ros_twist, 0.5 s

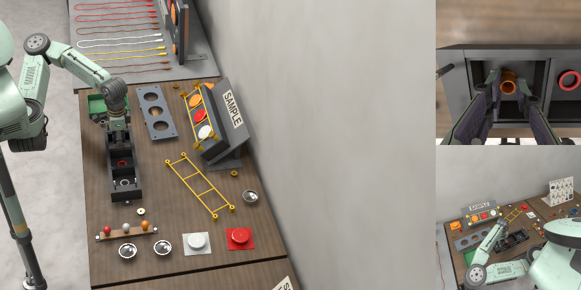R 530 -37 38, 0 -1 -100, -35 -94 1, 20. Base. Camera -13 -1382 1423, 43 58 -70, 83 -55 6

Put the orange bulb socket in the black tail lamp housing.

twist: {linear: {x: 0.001, y: 0.001, z: -0.016}, angular: {x: 0.00, y: 0.00, z: 0.00}}
gripper: {position: 0.013}
cmd_vel: {linear: {x: 0.000, y: 0.000}, angular: {z: 0.000}}
